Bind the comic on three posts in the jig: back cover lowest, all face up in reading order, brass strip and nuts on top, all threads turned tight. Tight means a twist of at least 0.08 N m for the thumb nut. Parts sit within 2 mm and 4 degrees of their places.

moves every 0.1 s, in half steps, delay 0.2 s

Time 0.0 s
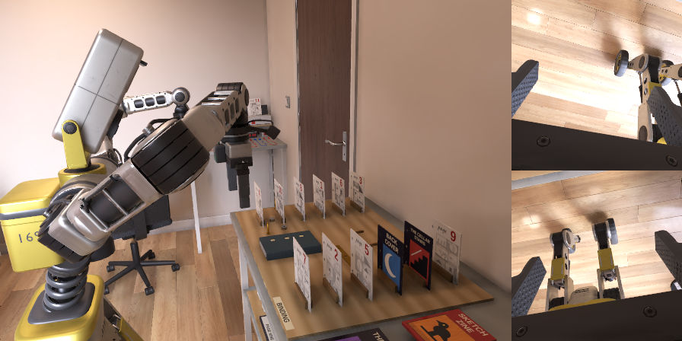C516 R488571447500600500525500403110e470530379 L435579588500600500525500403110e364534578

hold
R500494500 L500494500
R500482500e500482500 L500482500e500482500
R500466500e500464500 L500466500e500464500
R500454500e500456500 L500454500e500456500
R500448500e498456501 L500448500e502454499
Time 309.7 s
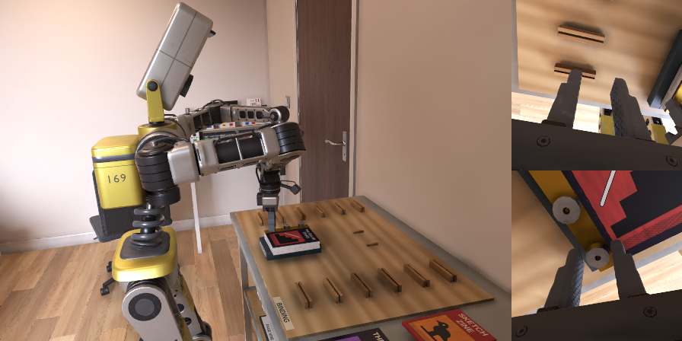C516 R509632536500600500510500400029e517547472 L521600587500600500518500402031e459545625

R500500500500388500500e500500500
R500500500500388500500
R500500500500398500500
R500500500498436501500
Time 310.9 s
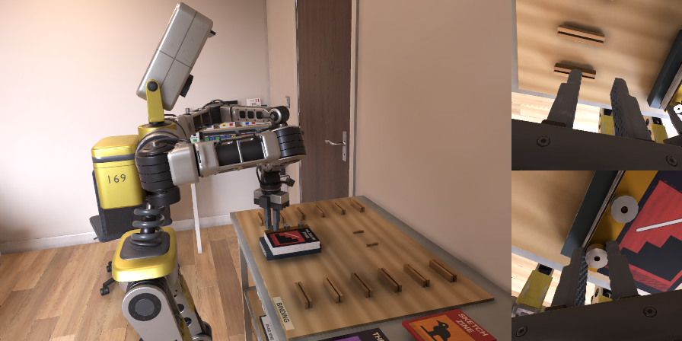C516 R509632536500600500562500422020e517548471 L521600587500600500518500402031e459545625

R498500501502610499500
R498500501502610499500
R501500502500610500500
R501500502500612500500
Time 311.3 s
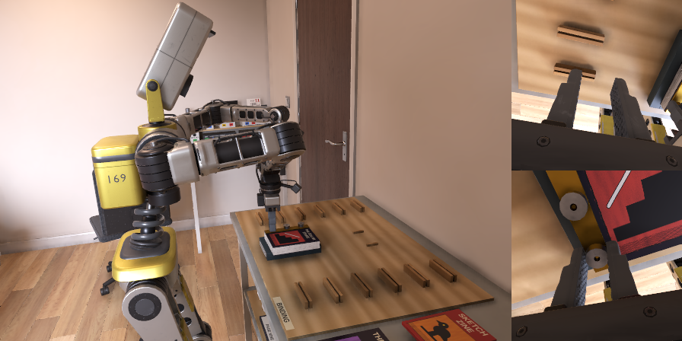C516 R509632536500600500484500401020e517545472 L521600587500600500518500402031e459545625

R501500502500612500500
R501500502502610499500
R501500502502610499500
R501500502502610499500
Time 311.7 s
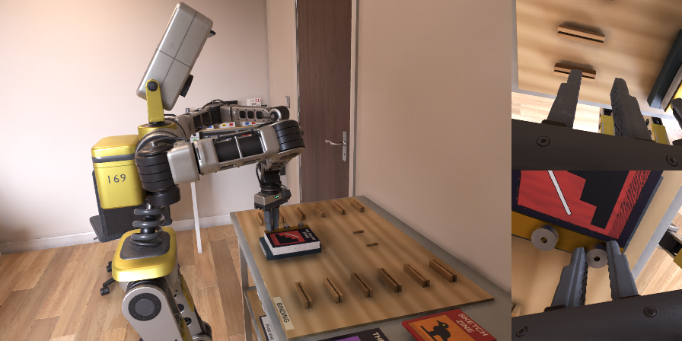C516 R509632536500600500416499446020e517545473 L521600587500600500518500402031e459545625

R501500502500610500500e497488507
R501500502500610500500
R500500500500610500500
R500500500500610500500
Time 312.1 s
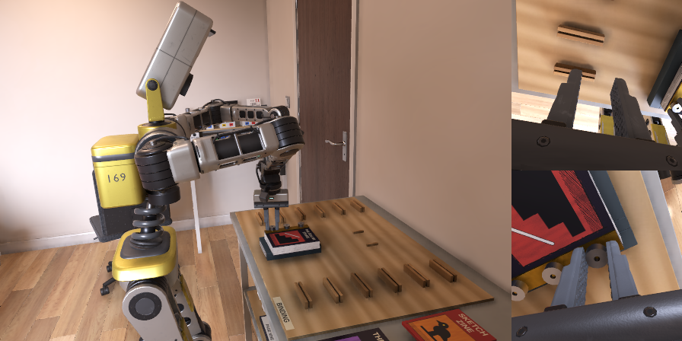C516 R509632536500600500403500526020e516542474 L521600587500600500518500402031e459545625

R500500500500610500500e494484512
R500500500500612500500
R500500500500612500500
R501500502500610500500
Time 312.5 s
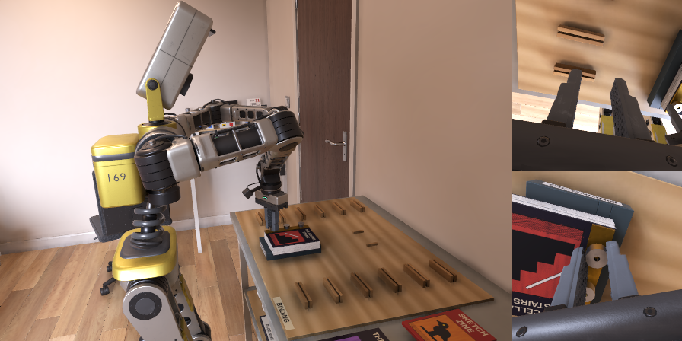C516 R509632536500600500445500584020e516540475 L521600587500600500518500402031e459545625

R501500502500602500500
R501500502500564500500
R501500502500516500510
R501500502502458499509
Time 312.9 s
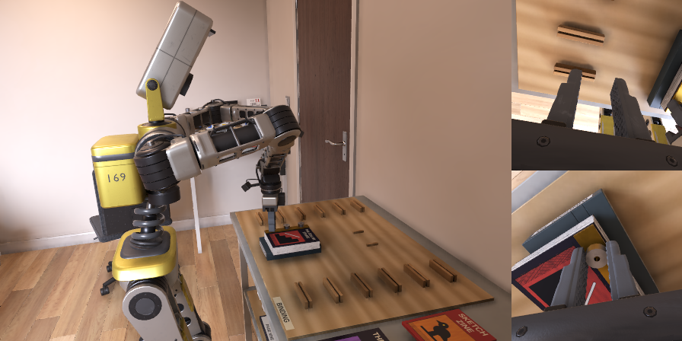C516 R509632536500600500521500598020e514537477 L521600587500600500518500402031e459545625

R500500500502412499500
R499502498500392500500
R500500500500390500500
R500500500500390500500
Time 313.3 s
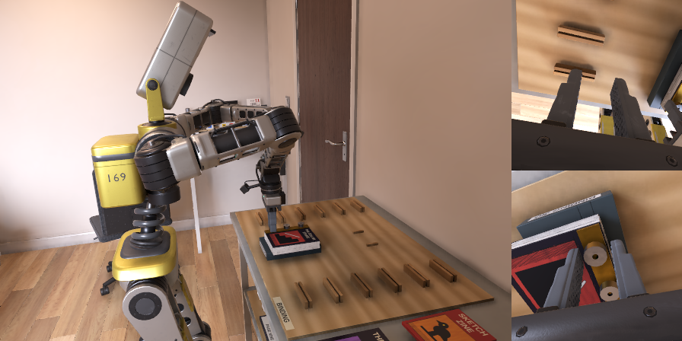C516 R509632536500600500469500595029e515539475 L521600587500600500518500402031e459545625

R500500500500390500500e502506496
R500500500500390500500
R500500500500390500500
R500500500500390500500
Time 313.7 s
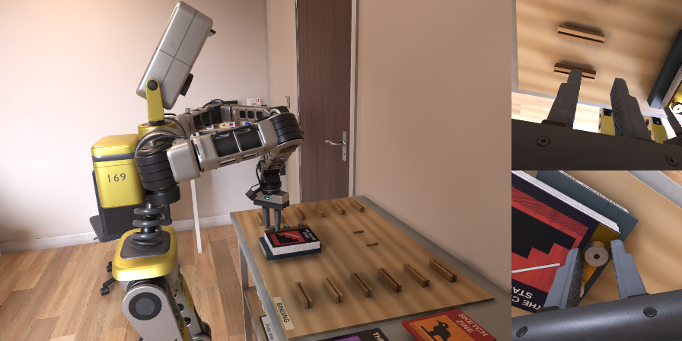C516 R509632536500600500413500550029e516541474 L521600587500600500518500402031e459545625

R500500500500388500500
R500500500500388500500
R500500500500390500500
R500502500500390500500
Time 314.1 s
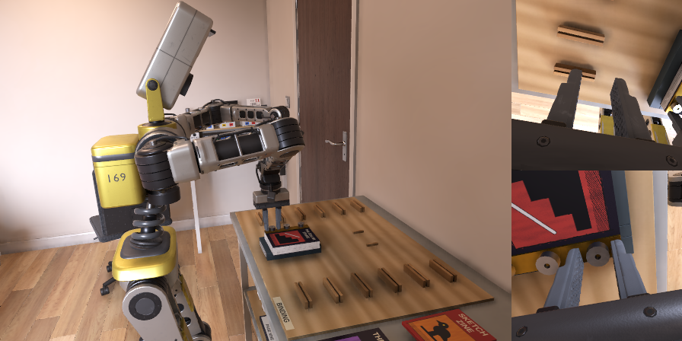C516 R509632536500600500405500469029e517544473 L521600587500600500518500402031e459545625

R500500500500390500500e501502497
R500500500500390500500
R500500500500390500500
R500500500500390500500
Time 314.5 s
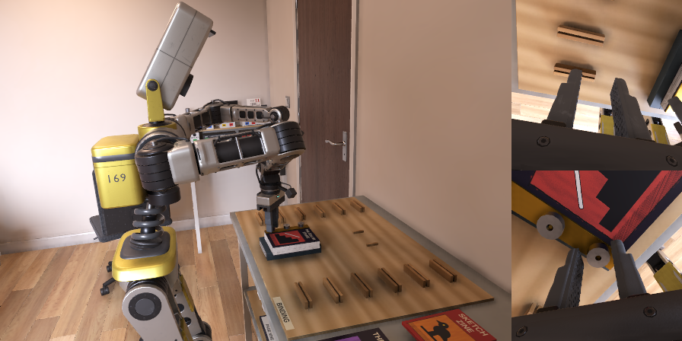C516 R509633536500600500459500409029e517546472 L521600587500600500518500402031e459545625

R500500500500390500500
R500500500498390501500
R500500500500390500500e500500500
R500500500500390500500
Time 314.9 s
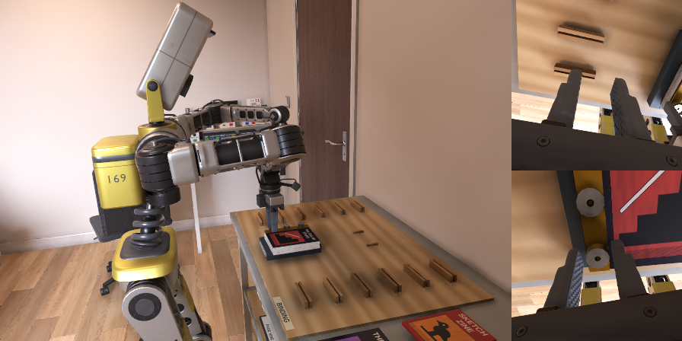C516 R509632536500600500549500413029e517548471 L521600587500600500518500402031e459545625

R500500500500396500500
R500500500500436500500
R500500500500478500500
hold
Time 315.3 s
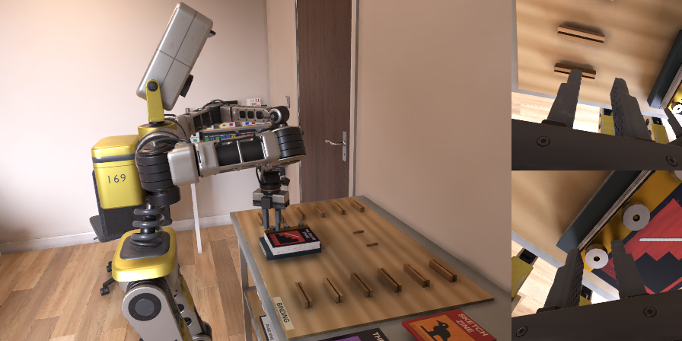C516 R509632536500600500593500464029e518548471 L521600587500600500518500402031e459545625

hold
R500500500500546500487
R500500500500594500500
R500500500500610500500
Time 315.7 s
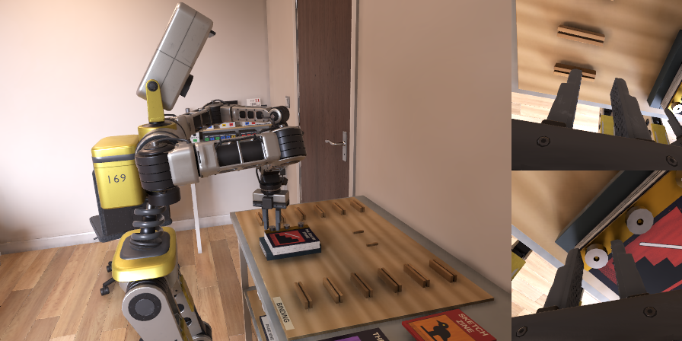C516 R509632536500600500589500454029e518548471 L521600587500600500518500402031e459545625

R500500500500610500500e498488504
R500500500500610500500
R500500500500610500495
R500500500500610500500
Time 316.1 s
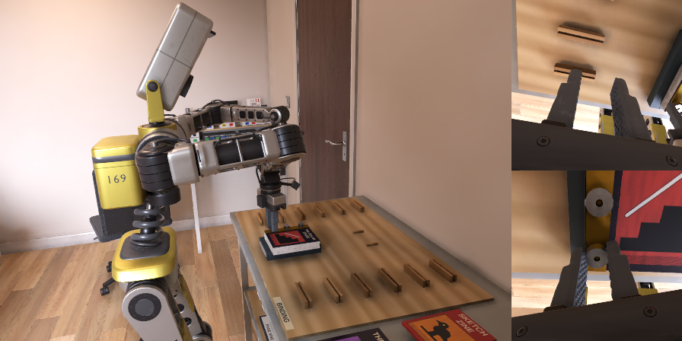C516 R509632536500600500525500403021e517547472 L521600587500600500518500402031e459546625

R498500501500610500500
R499500503500610500500
R499500503502610499500
R501500502502612499500
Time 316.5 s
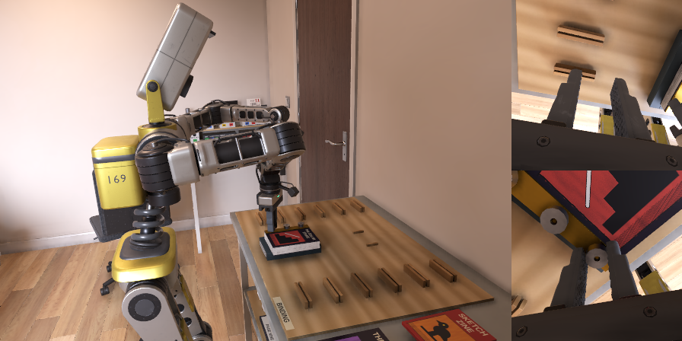C516 R509632536500600499454499411021e517546472 L521600587500600500518500402031e459545625

R501500502502612499500
R501500502502610499500e498486504
R501500502502610499500
R501500502502610499500
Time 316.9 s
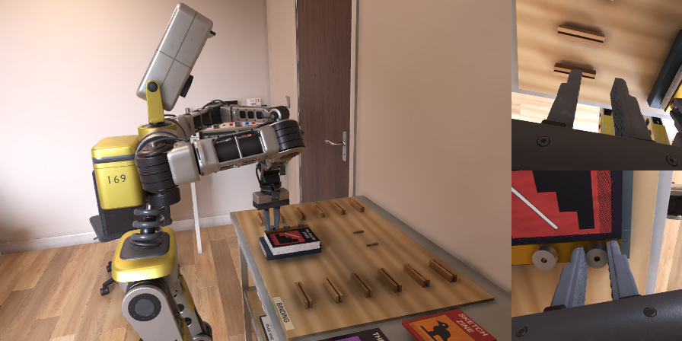C516 R509632536500600500401500485021e517544473 L521600587500600500518500402031e459545625

R501500502500610500500
R501500502500610500500e496486508
R501500502500610500500
R501500502502610499500
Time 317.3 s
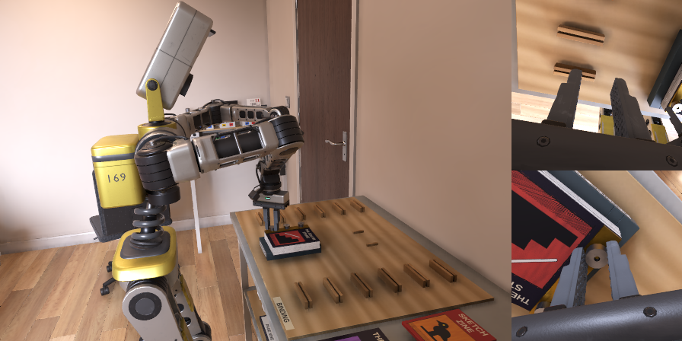C516 R509633536500600500416500554021e516542474 L521600587500600500518500402031e459545625

R501500502502610499500
R500500500500610500500
R501500502500604500500
R501500502500564500500e494488509
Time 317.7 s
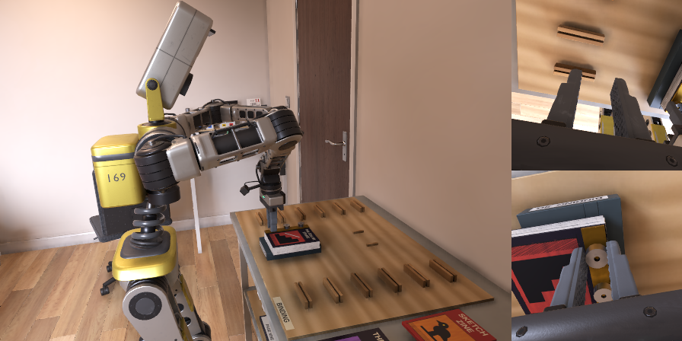C516 R509633536500600500494500600021e515539476 L521600587500600500518500402031e459545625

R501500502500516500510
R501500502500458500508
R500500500502412499500
R499502498500392500500
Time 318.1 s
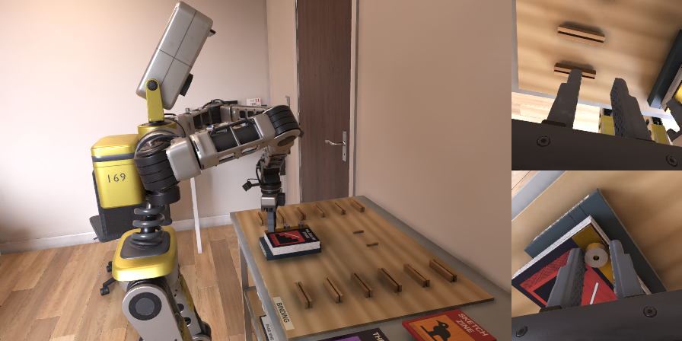C516 R509632537500600500509500600029e514538477 L521600587500600500518500402031e459545625

R499500498500390500500
R500500500500390500500
R500500500500388500500
R502500499500390500500
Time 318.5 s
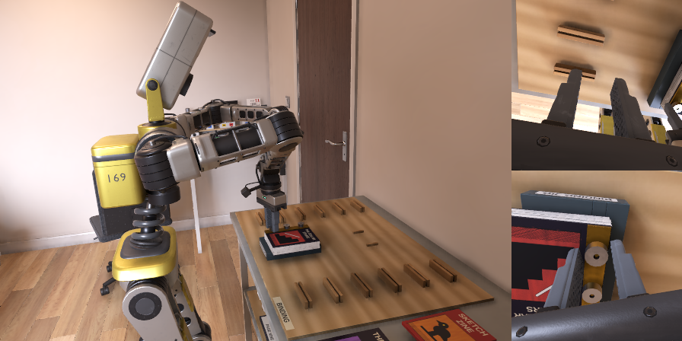C516 R509633536500600500441500581029e515540475 L521600587500600500518500402031e459545625

R500500500501390502500e502506496
R500500500500390500500
R500500500500390500500
R500502500500390500500
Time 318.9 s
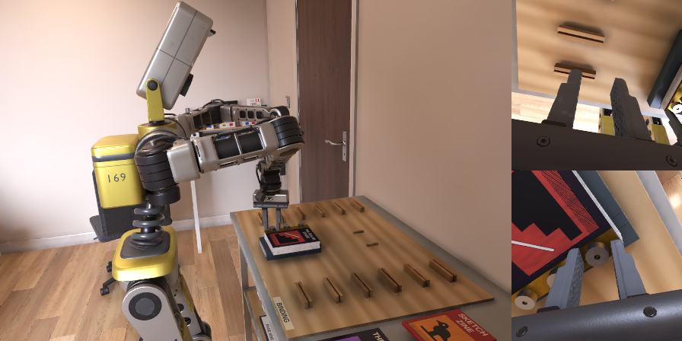C516 R509633536500600500401500510029e516543473 L521600587500600500518500402031e459545625

R500500500500390500500
R500500500500390500500
R500500500500390500500
R500500500500390500500
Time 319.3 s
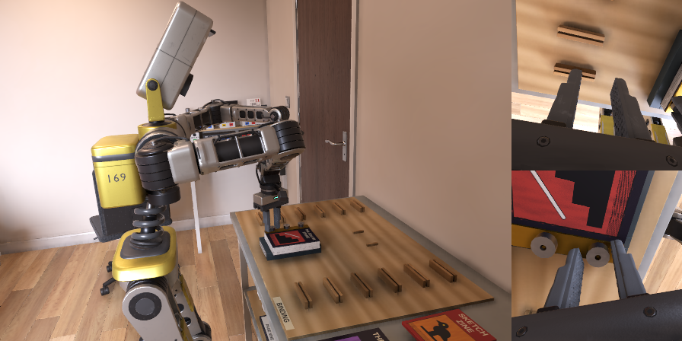C516 R509633536500600500425500433029e517545472 L521600587500600500518500402031e459545625

R500500500500390500500e500500500
R500500500500390500500
R500500500500390500500
R500500500500390500500
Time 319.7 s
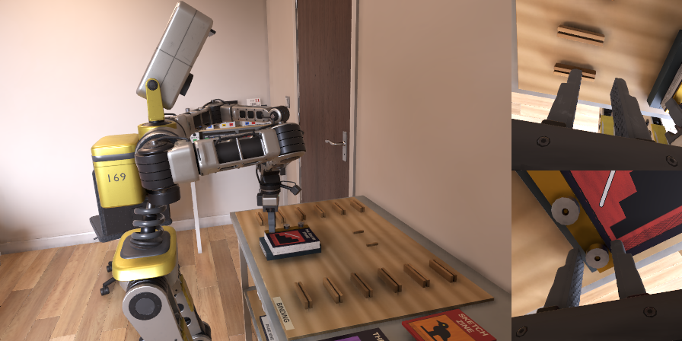C516 R509633536500600500510500400029e517546472 L521600587500600500518500402031e459545625

R500500500500388500500
R500500500500388500500
R500500500500398500500
R500500500500436500500
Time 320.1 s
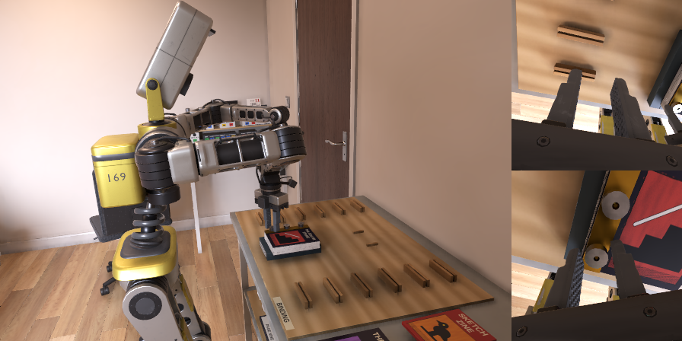C516 R509633536500600500574500433029e518548471 L521600587500600500518500402031e459545625

hold
hold
hold
R500500500500546500471
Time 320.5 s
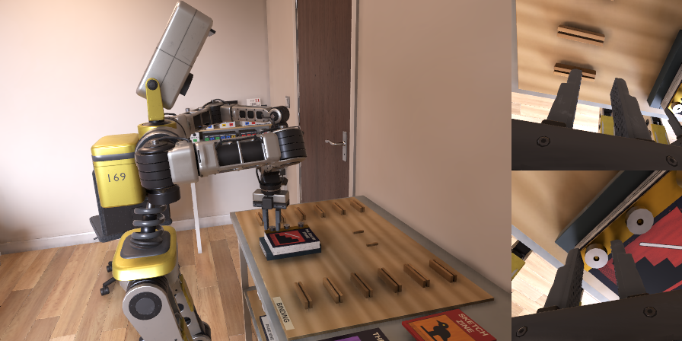C516 R509633536500600500594500466029e518549470 L521600587500600500518500402031e459545625

R500500500500592500500e498490504
R500500500500610500500
R500500500500610500500
R500500500500610500500
